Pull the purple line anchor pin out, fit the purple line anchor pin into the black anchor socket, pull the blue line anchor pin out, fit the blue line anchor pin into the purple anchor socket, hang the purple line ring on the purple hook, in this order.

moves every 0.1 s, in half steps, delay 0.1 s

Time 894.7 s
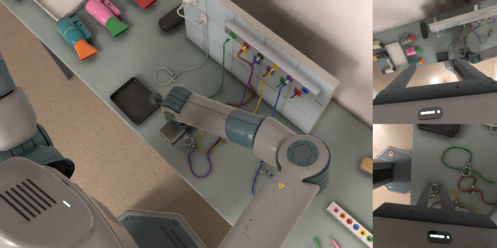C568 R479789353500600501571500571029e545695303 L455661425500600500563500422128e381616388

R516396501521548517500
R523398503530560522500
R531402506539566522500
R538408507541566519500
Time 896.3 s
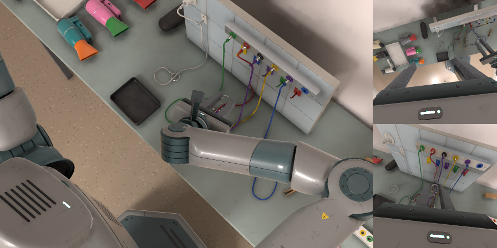C568 R511737363547560565581500441029e556678291 L455661425500600500563500422128e381617388

R559492533514528487500e462446528
R559506537509518491500e477452513
R554516537e490476502
R547522536e504496494
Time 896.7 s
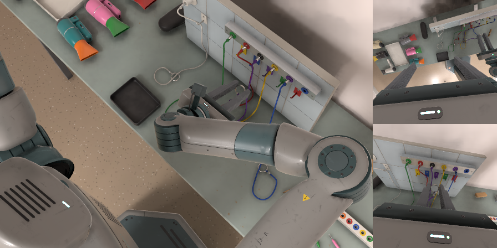C568 R522736370562550561570500429029e551670294 L454661425500600500563500422128e381616388

R534518526
R521512517502500499500
hold
hold
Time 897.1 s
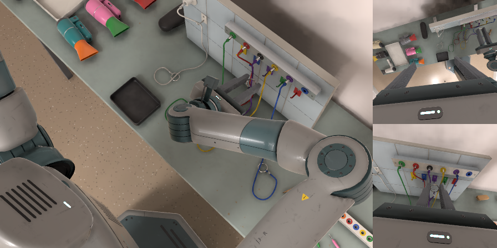C568 R527739374562550561570500428029e552671294 L455661425500600500563500422128e381617388

R498498496500500500500
R500498496
hold
hold
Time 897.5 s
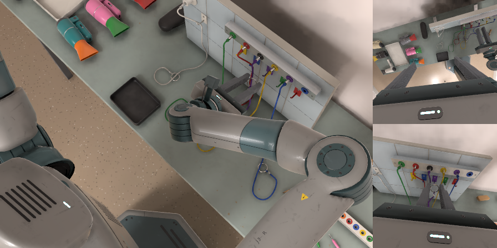C568 R527739374562550561570500428029e552671294 L455661425500600500563500422128e381617388

hold
hold
hold
hold
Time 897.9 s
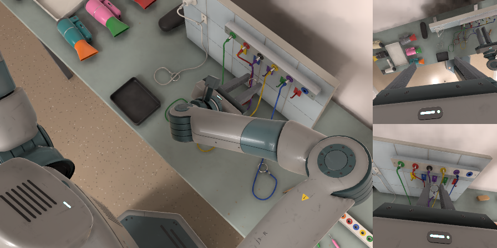C568 R527739374562550560570500428029e552671294 L455661425500600500563500422128e381617388

hold
hold
R505504502
R511510510
R522518519
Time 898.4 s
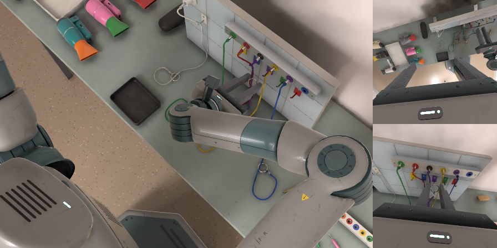C568 R527739374562550560570500428029e552672294 L455661425500600500563500422128e381617388

R529524526
R536528530
R534530531
R529528526
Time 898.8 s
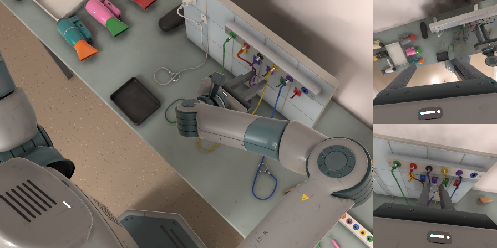C568 R532744379562550560570500428029e553675293 L455661425500600500563500422128e381617388

R523522521
R517518512
R510518508
R506518504
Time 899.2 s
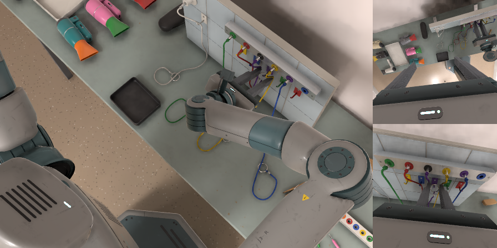C568 R536748382562550560570500428029e554678293 L455661425500600500563500422128e381617388

R503518503
R502512499
hold
hold
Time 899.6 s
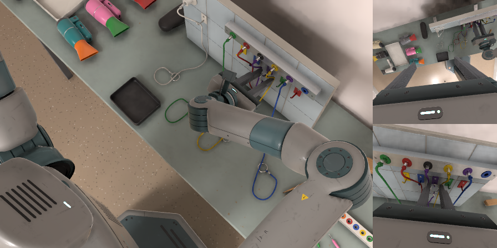C568 R536751383562550561570500428029e554680294 L455661425500600500563500422128e381617388

hold
hold
hold
R500500496500500500515
R500500496500500500512
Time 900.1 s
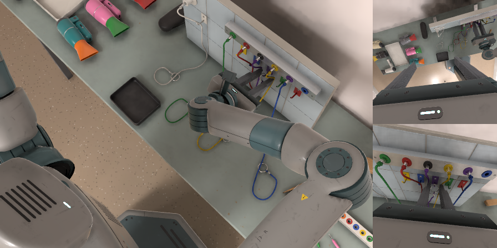C568 R536751383562550561570500428043e554680294 L455661425500600500563500422128e381617388

hold
hold
R496494495
R488488488
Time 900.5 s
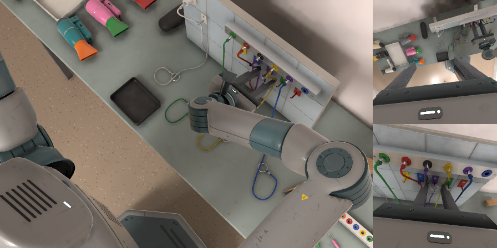C568 R537751383562550561570500428041e554680294 L455661425500600500563500422128e381617388

R476478476
R459464457
R443452442500500500520
R432446432
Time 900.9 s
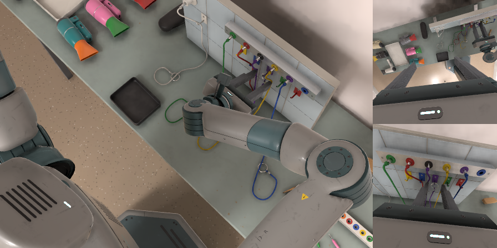C568 R531746378562550561570500429042e553676294 L455661425500600500563500422128e381617388

R433446434e474442514
R443452442e469434514
R459464457e471442513
R473478470e476456509
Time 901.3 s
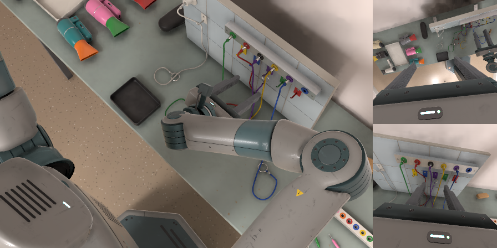C568 R521738368562550561570500429061e549667296 L454661425500600500563500422128e381617388

R487488482e483470506
hold
hold
hold
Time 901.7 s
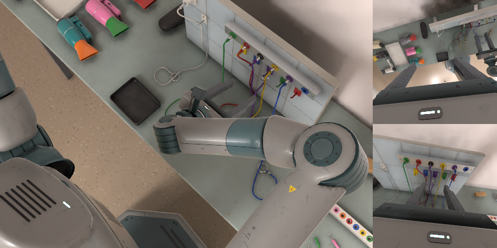C568 R520737366562550561570500429061e547663297 L455661425500600500563500422128e381617388

hold
hold
hold
hold
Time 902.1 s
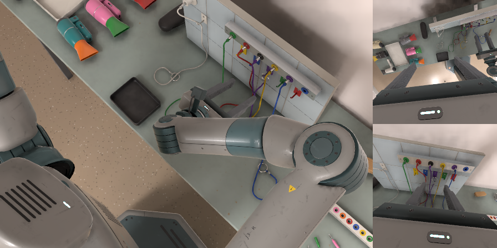C568 R520737367562550561570500429061e546663297 L455661425500600500563500422128e381617388

hold
hold
hold
hold
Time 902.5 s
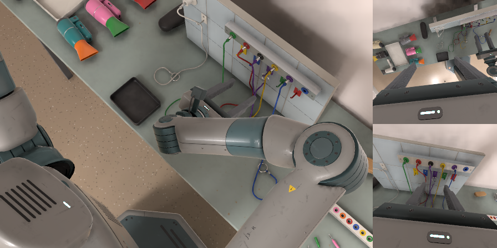C568 R520737367562550561570500429061e546663297 L455661425500600500563500422128e381617388

hold
hold
hold
hold
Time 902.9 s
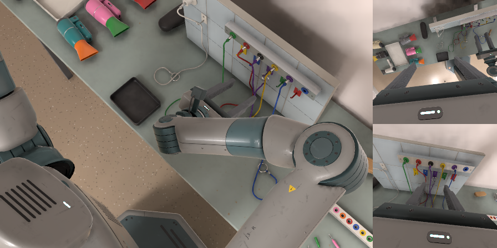C568 R520737367562550561570500429061e546663297 L455661425500600500563500422128e381617388

hold
hold
hold
hold
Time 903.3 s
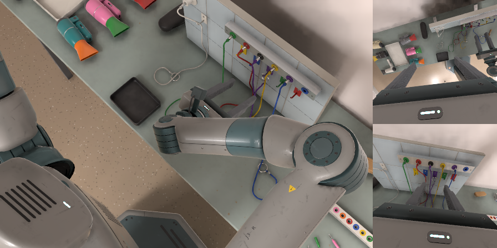C568 R520737367562550561570500429061e546663297 L455661425500600500563500422128e381617388

done
